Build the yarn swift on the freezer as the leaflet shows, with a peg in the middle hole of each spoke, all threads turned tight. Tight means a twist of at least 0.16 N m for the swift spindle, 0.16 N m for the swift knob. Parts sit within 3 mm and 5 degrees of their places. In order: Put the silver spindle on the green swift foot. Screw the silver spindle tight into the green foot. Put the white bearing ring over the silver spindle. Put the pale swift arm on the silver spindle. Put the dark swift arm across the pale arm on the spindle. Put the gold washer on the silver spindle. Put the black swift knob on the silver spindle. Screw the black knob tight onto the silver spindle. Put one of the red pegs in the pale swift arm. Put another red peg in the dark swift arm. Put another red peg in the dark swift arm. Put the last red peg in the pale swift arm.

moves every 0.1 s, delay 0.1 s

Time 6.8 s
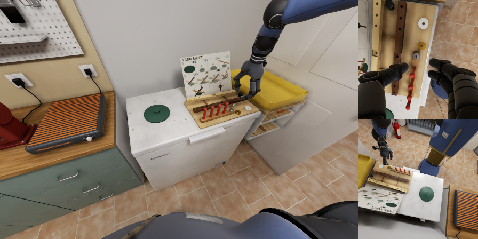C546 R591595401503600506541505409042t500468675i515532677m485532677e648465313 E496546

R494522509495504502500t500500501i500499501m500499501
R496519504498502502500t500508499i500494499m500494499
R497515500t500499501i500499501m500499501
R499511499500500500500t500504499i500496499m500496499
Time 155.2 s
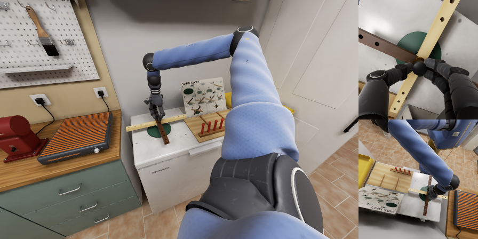C535 R466613425497600501435497576023t500477676i515523678m485522677e572503403 E451535

Rt500498500i500502500m500502500
Rt500497500i500504500m500503500
Rt500496500i500504500m500504500
Rt500493500i500506500m500507500
Rt500495500i500504500m500505500
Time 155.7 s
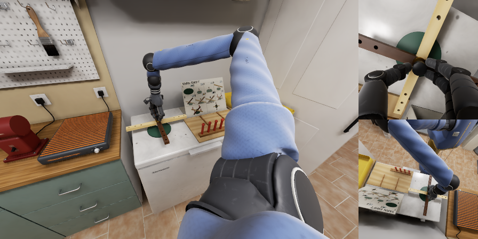C535 R466613425497600501435497576032t500472676i515527678m485526678e572503403 E451535

hold
hold
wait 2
R500497500500500499500
R499496501500497497500t500504500i500497500m500498500e489492500
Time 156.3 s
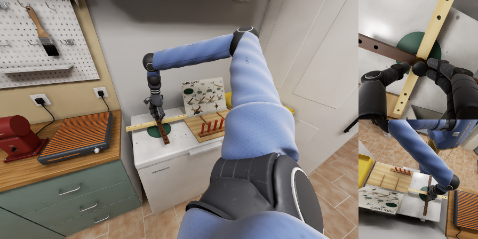C535 R466613425497600501435498576040t500468676i515530678m485531678e571502403 E451535

R499496500500481498500t500501500i500499500
R499497499500463499500t500504499i500496499m500497499
R500498499500455500500t500499500i500501500m500500501
R500498499500453500500i500501501m500500501e497497499
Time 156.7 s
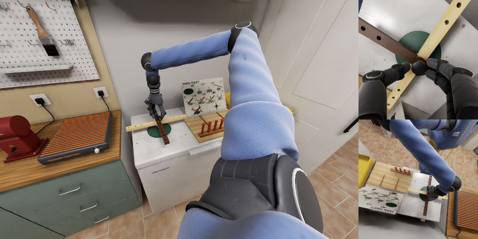C535 R466612426499600500412499547034t500471676i515528678m485528677e569498401 E451535

R500498499500452500500t500498501i500501501
R500499499500452500500
R499498499500452500500
R499498498500451500500e495494498
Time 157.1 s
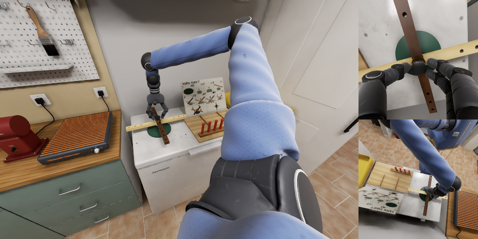C535 R466612426499600500403499477037t500469677i515529678m485529678e567494400 E451535

R499498498500452500500
R499498499500451500500
R500498499500451500500e495493498
R500498498500452500500
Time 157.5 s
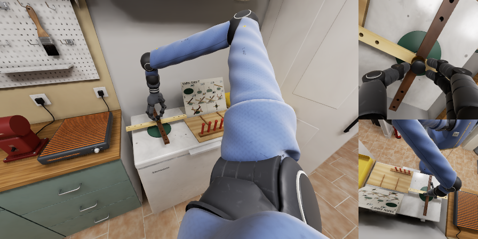C535 R465612426500600499444499417037t500469677i515529678m485529678e565490398 E451535

R500498498500452500500
R500498498501451500500e495493497
R499498498500452500500
R500499498500452500500
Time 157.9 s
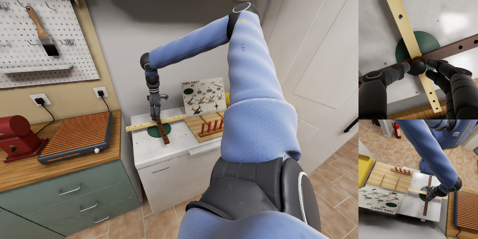C535 R465612426500600500515500401037t500469677i515529678m485529678e563485397 E451535

R500498498500451500500
R501498497500451500500e496493497
R500497498500452501500
R501498499500452500500
